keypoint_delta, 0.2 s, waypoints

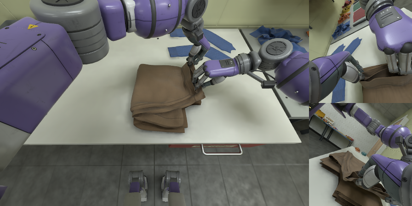R 161 373 269, -43 90 0, -90 -43 0, 0, tips 15 36 124, 21 51 126, 3 50 127, -12 48 122. L 157 373 392, -20 98 -7, -92 -22 -34, 0, tips 17 -44 124, 22 -57 126, 4 -47 125, -12 -47 122. Base. Head 0 62. Camera 1251, 0 88 47, 100 0 0

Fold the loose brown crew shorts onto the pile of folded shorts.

R518512500471486500474482500t506540478i496473485m503485491r500500500 L508505502491497498491498498t504463478i498525488m501511493r500499500 B500500500
